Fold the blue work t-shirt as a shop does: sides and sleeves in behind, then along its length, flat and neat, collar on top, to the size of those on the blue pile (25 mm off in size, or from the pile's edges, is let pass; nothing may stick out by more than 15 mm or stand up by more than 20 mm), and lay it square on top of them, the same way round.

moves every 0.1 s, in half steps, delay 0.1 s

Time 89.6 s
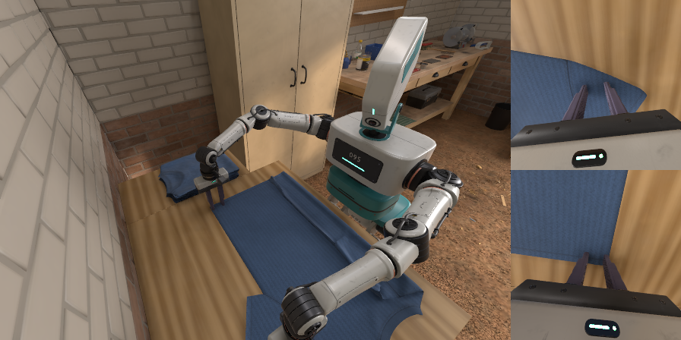C540 R452687416500600500415500447035e500611472 L518687289500600500415500447040e584620325

hold
hold
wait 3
R500504500500500500497 L500504500500500500496
hold
hold
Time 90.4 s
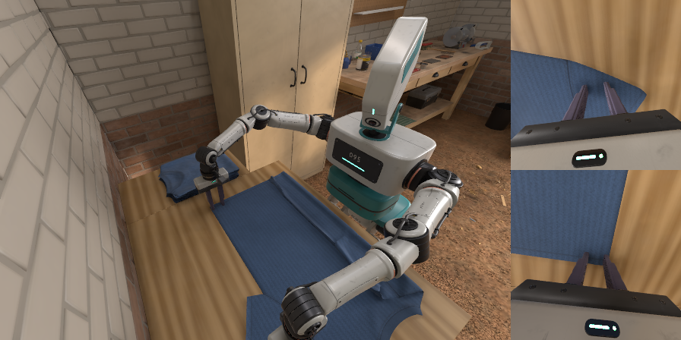C540 R452687416500600500415500447035e500611472 L518687289500600500415500447040e584620324

hold
L498504499
hold
hold
hold
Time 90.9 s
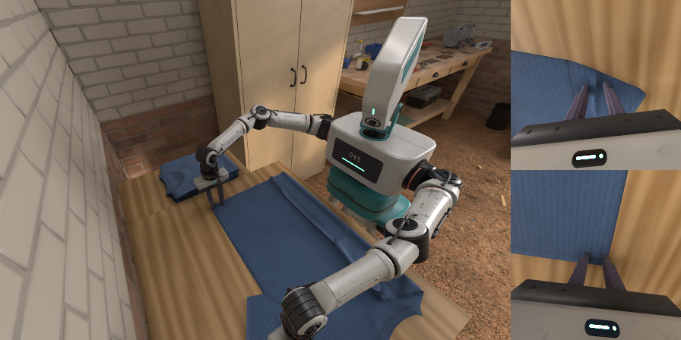C540 R452687416500600500415500447032e501611472 L518687289500600500415500447036e584620325

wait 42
R502504501500500500496 L500504500500500500495
L502504501
R503504504500500500492 L504504502500500500490
R504504505 L505504503
R503504504500500500490 L505504503500500500496
R504504502 L505504503
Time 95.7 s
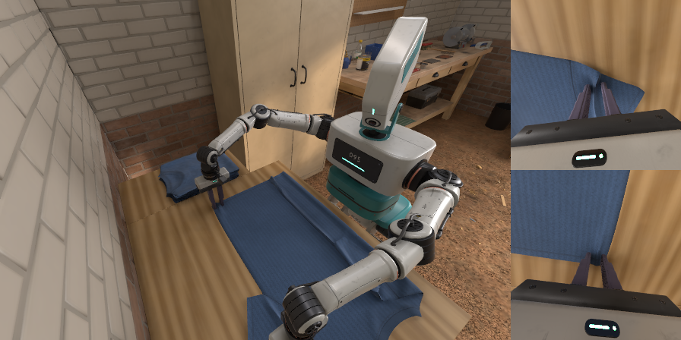C540 R453687416500600500415500447019e500610474 L519687289500600500415500447022e587619322

R504504502501500498497 L505504503501500498495
R504504505 L505504503
R504504505500500500497 L505504503500500500496
R504504505 L505504503
R504506502500500500495 L505504503500500500495
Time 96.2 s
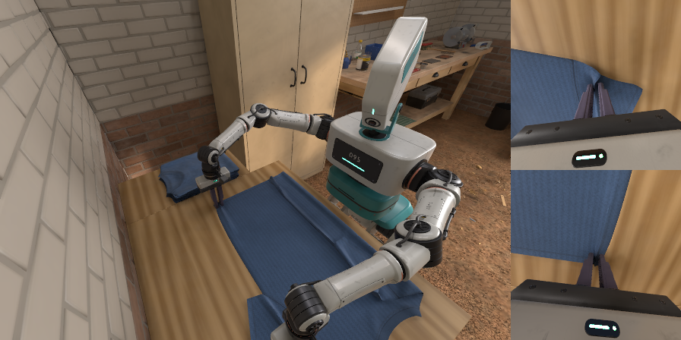C540 R454686417499600500415499447013e501610475 L520687290500600500415499447013e589618320

R504504502 L505504503
R505504503501500498495 L505504503501500498495
R506506505e501494503 L507504504
R506506505 L507504504
R506504505
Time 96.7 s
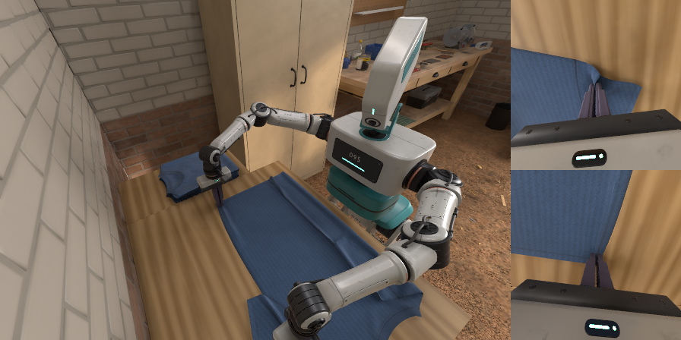C540 R455686417500600500415499447004e501609476 L521687291500600500415500447004e591617319

L504504502
hold
hold
hold
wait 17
R501500503500500500500 L502496501
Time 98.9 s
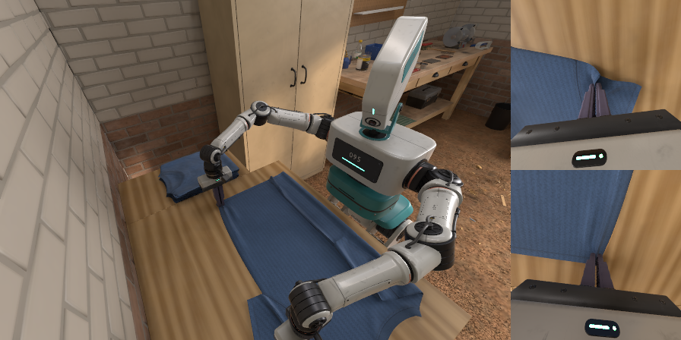C540 R455686418500600500415500447004e501609477 L522687291500600500415500447004e592616319

R501494503 L504488502500500500500
R502488501499500502500 L504480502499500502500
R504482502498500504500 L505474503
R505478503498500504500 L507470504499500502500
R505478503498500504500 L509470505499500502500
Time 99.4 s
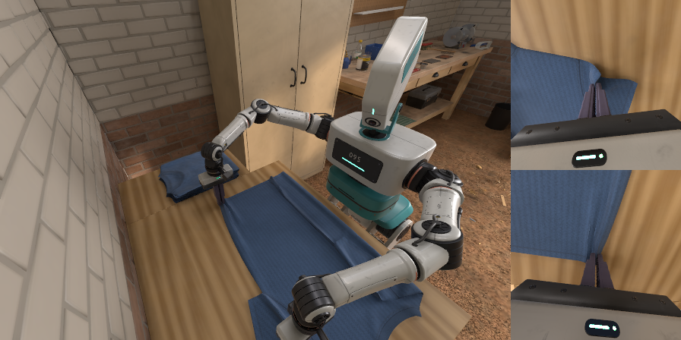C540 R456683418498600499415497447004e501606480 L523681292499600499415498447004e595613317

R507476504497500505500 L512468508498500504500
R508476506495500504500 L515466510498500504500
R512476508495500504500 L519464512498500504500e534468490
R513476509496500507500 L520466513498500504500
R515476510496500507500 L526468515497500505500
